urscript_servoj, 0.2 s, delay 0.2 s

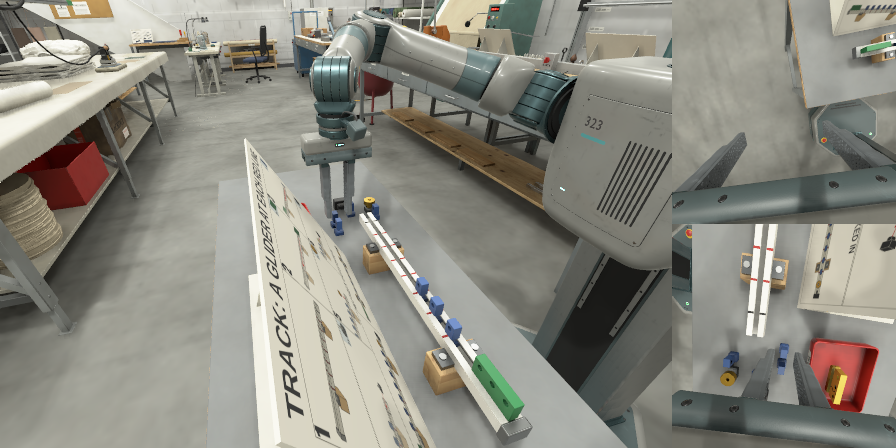R joints 113 40 -108 111 -75 81 -26, 556 -195 64, 0 0 -100, 100 5 0, 32. L joints 19 124 -2 118 128 -90 22, 348 492 239, 0 0 -100, 0 -100 0, 128. Torso joints 564. Base. Camera 686 381 416, -18 -82 -55, -97 23 -3
servoj([1.9720, 0.6977, -1.8846, 1.9384, -1.3040, 1.4205, -0.4482]) # right
rq_move(191) # right
servoj([0.3289, 2.1728, -0.0378, 2.0664, 2.2286, -1.5728, 0.3825]) # left
rq_move(0) # left
set_torso([0.564])
set_base([0.000, 0.000, 0.0000])

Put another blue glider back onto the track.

servoj([1.9384, 0.6958, -1.9197, 1.9534, -1.3498, 1.3718, -0.4338]) # right
set_base([0.000, 0.000, 0.0001])
